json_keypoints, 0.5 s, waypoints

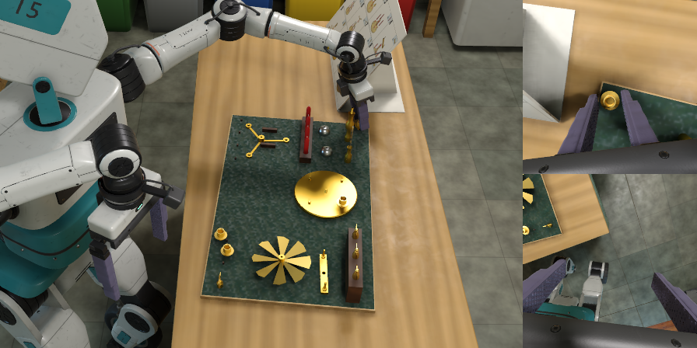R 398 -188 1197, 0 0 -100, 0 -100 0, 128. L 501 655 904, 17 18 -97, 71 -71 -1, 34. Base. Camera 888 -716 2137, -31 62 -72, 88 47 2
{"right": {"points": [397.9, -187.7, 1317.1, 398.2, -113.5, 1197.3, 398.0, -261.5, 1197.0]}, "left": {"points": [480.5, 633.5, 1020.5, 520.0, 635.5, 904.0, 481.6, 673.9, 904.3]}, "base": [0.0, 0.0, 0.000]}

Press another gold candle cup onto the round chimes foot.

{"right": {"points": [397.9, -187.7, 1317.1, 398.2, -113.5, 1197.2, 398.0, -261.5, 1196.9]}, "left": {"points": [480.4, 633.7, 1020.3, 508.1, 647.4, 903.9, 493.8, 662.0, 904.0]}}
